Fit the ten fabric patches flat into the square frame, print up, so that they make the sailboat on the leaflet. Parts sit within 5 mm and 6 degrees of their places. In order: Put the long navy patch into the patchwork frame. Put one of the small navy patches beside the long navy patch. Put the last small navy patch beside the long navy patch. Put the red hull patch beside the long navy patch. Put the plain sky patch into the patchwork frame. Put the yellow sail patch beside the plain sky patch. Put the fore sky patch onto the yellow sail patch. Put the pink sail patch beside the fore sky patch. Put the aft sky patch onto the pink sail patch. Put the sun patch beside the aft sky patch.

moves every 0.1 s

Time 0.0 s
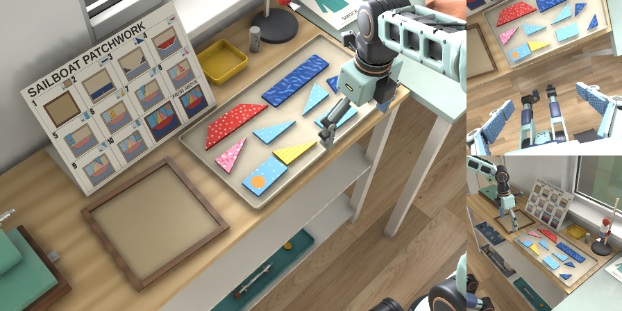C556 R557723412500600501581500559138e580618335

hold
B505499500
B517496500
B532492500
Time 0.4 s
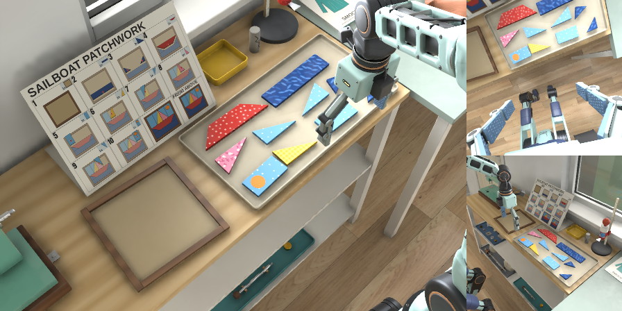C556 R556723414500600501581500559138e579618337

B544489500
B550487500
B548488500
B540490500
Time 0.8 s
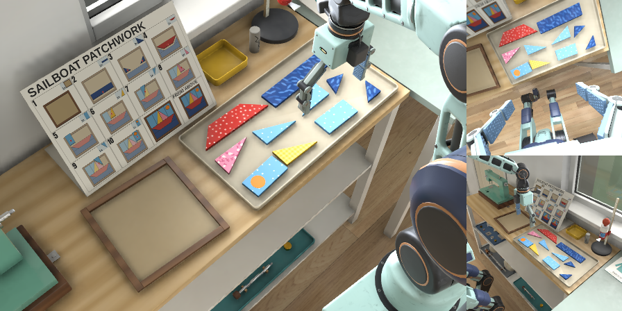C556 R547723436500600501581500559138e571618356

B526493500
hold
hold
hold
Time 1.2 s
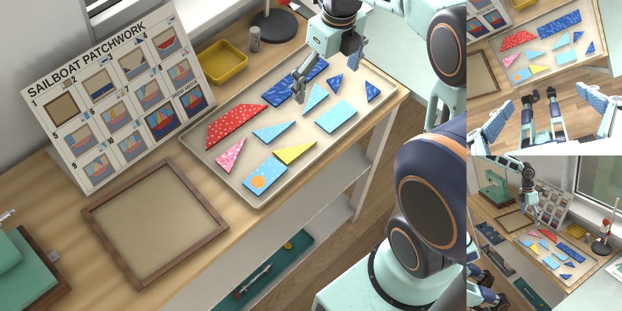C556 R545723440500600501581500559138e568618363

hold
hold
hold
R499499506500504500460
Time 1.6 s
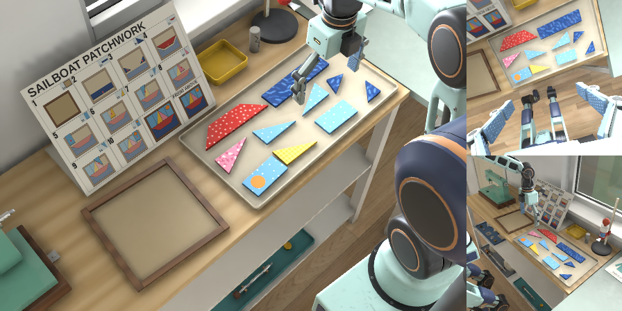C556 R545723440500600501581500558137e568618363

R499497514500509500460
R498496523500515500460
R497496530500519500460
R496497537500523500460
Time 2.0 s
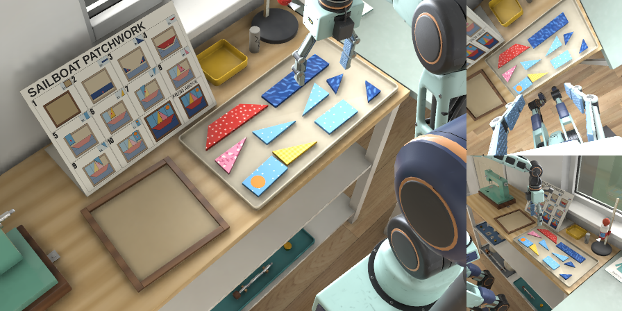C556 R545721450500600501591500541098e565620370

R496499541500526500467
R497502543500528500500
R496506543500528500500
R496514543501528500500
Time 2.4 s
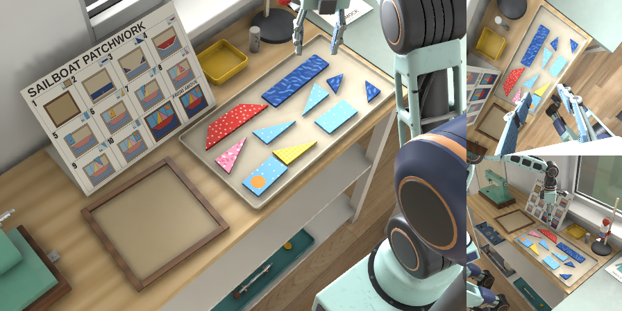C556 R543722468500600499600500501065e559628386

R496523543501528500500
R496538543501528500500
R496551543501527500500
R496564544501528500500
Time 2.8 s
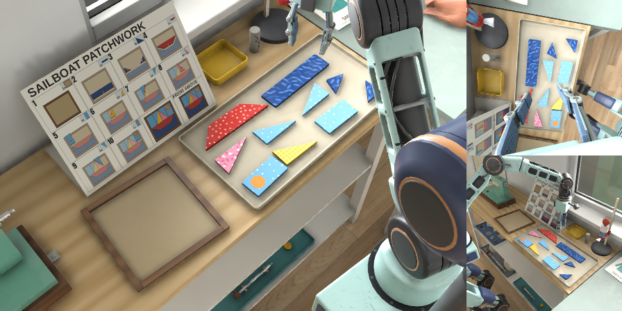C556 R541741489500600499589499455065e553643404

R496571543501527500500
R497568536501522500500
R497557528502516500500
R498543520502510500500
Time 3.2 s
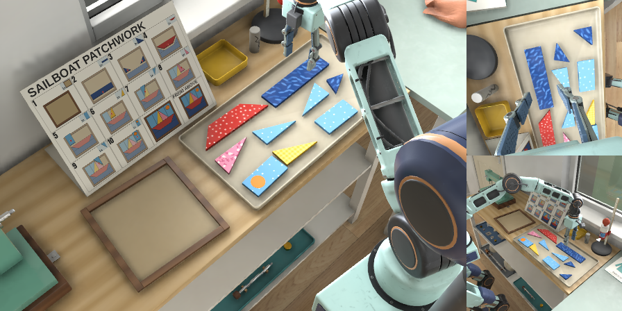C556 R540768503500600498571499430065e549668421

R499527513502505501500
R500514507
R500506503
R499502501
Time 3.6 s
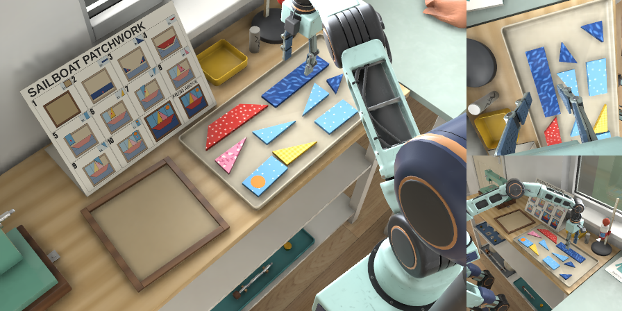C556 R540773506500600500569500428065e549674424

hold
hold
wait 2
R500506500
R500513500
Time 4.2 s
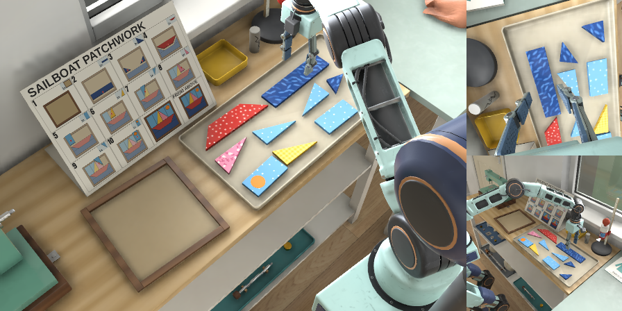C556 R540774506500600500570500428065e549675424

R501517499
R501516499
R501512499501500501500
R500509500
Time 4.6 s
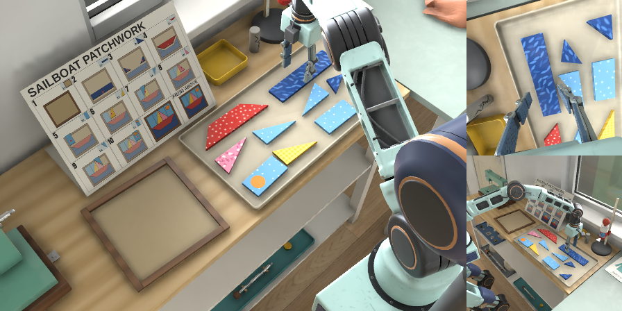C556 R540781506499600500570501428065e549677425

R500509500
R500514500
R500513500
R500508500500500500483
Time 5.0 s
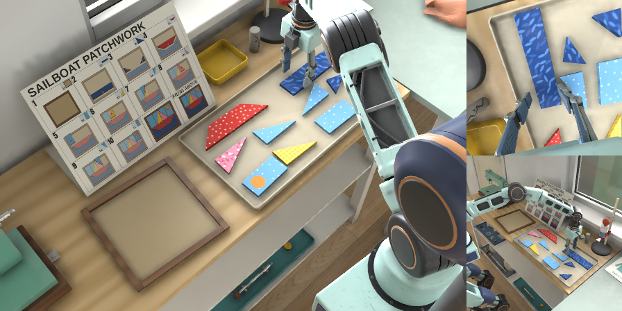C556 R540786506499600501570501428065e549680426

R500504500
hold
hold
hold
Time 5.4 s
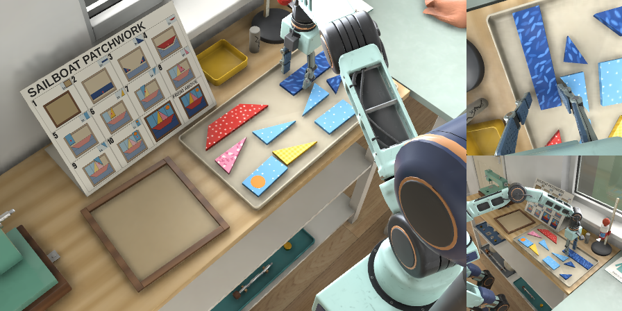C556 R540787506499600501569501428063e549680426

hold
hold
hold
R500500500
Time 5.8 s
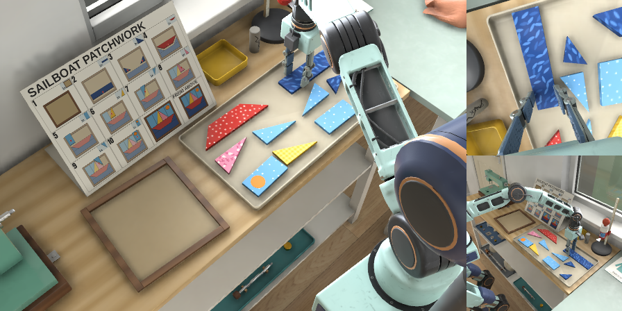C556 R540786506499600501569501428048e549680426

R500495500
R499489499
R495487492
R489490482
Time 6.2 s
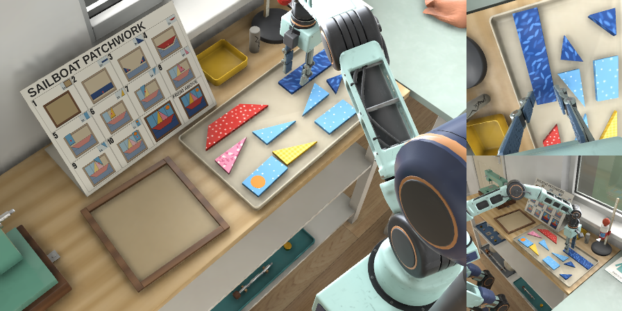C556 R539782503499600501570502428048e548676424

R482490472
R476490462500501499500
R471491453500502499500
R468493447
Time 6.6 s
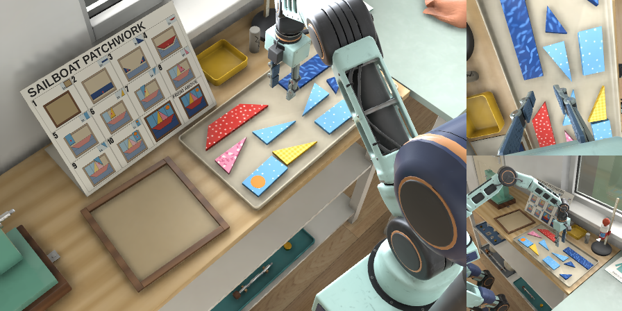C556 R529779489499600502568502427048e541662414

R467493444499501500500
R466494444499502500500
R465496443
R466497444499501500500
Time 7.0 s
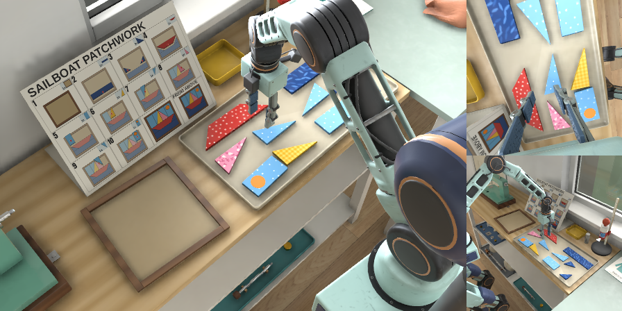C556 R512776461499600502567502426048e533649399

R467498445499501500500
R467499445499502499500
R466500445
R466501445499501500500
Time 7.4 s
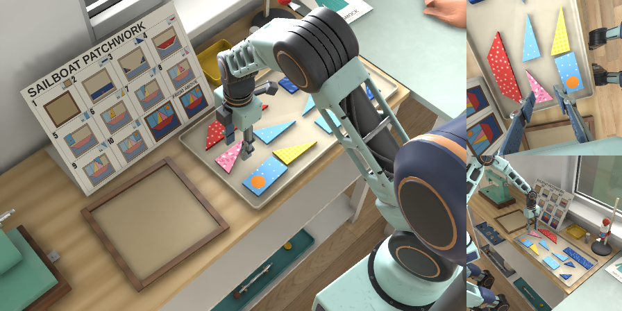C556 R497776437499600502565502424048e526643384

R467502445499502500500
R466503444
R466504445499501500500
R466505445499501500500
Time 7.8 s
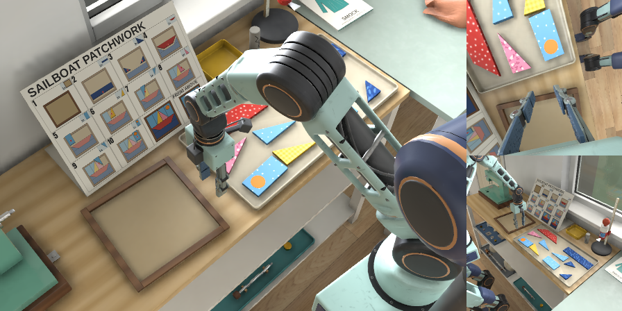C556 R482778413499600501563501423048e520641370

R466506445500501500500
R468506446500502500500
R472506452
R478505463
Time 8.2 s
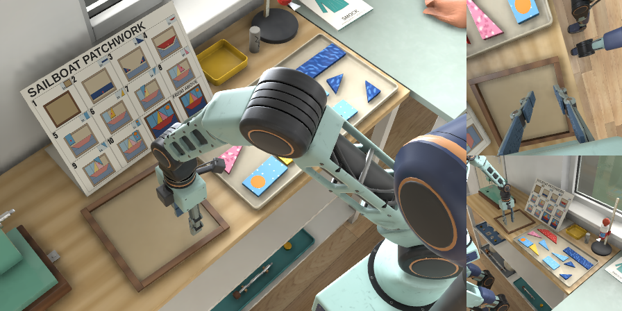C556 R469780391499600501562501421048e513642357

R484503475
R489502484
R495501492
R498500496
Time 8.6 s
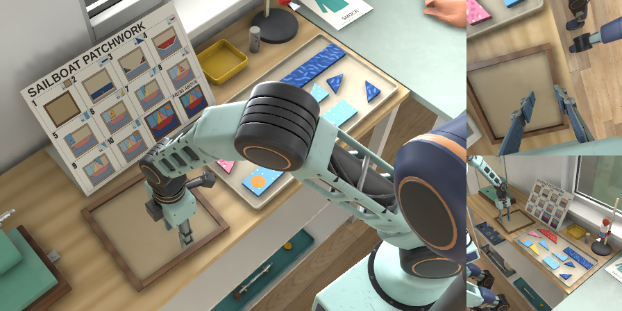C556 R465781385499600501562501421048e511644352

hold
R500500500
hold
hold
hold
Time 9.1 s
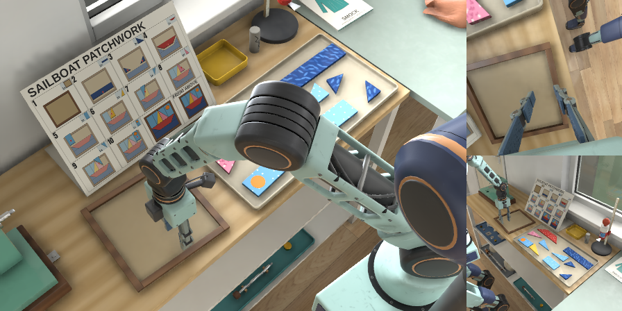C556 R465781385499600501562501421048e511644352

R505496508500500500518
R512492518
R519489529
R525488539
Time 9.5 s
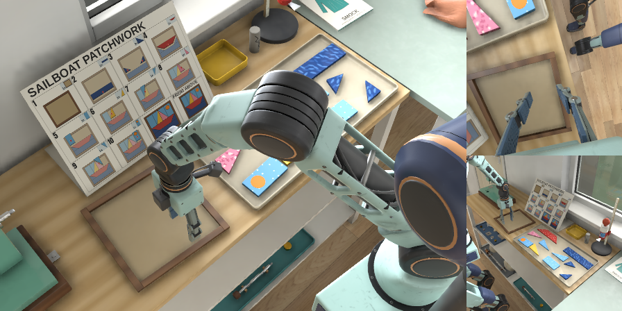C556 R468779390499600501562501421061e514641356

R531490547500499500500
R535493552
R536495556500499500500
R536496556
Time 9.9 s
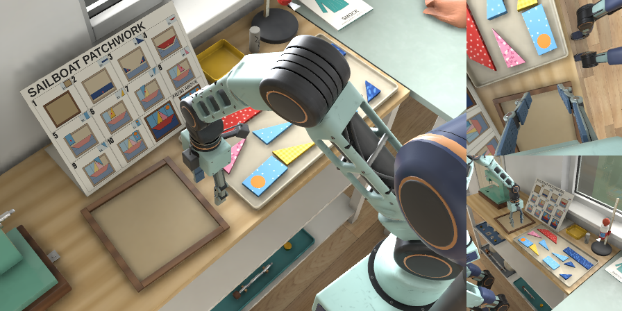C556 R482775411499600501563501422066e521639368

R537496556500499500500
R537496555
R536497554500499500500
R535498554
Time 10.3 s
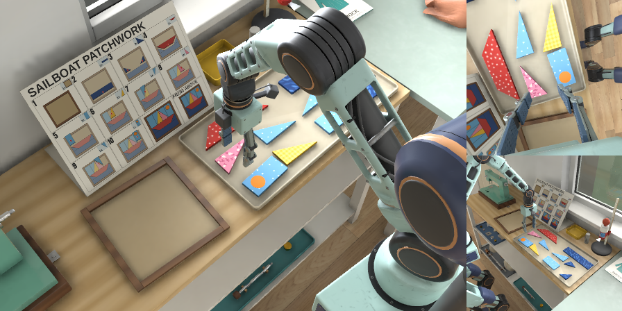C556 R499773435499600500564501423066e528640383

R535500555
R536501555501499500500
R537501556
R536502555501499500500
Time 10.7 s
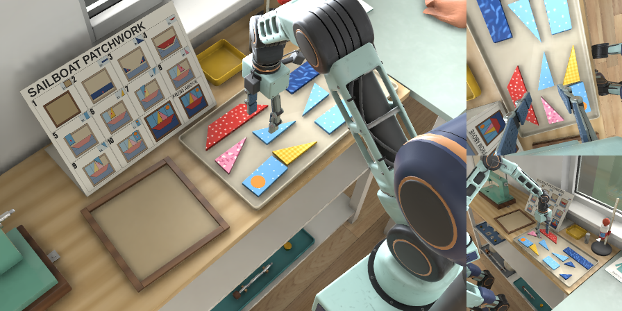C556 R517773462499600500565501424066e534646397

R535503554
R536504555
R536504555501499500500
R537505556
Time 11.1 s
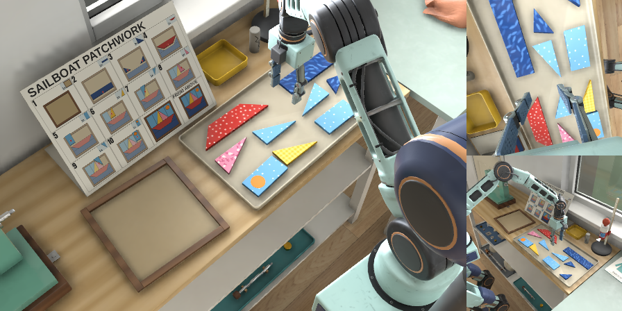C556 R533774486499600500566501425066e542658412

R536506556501499500500
R535506554
R530506546
R524505537
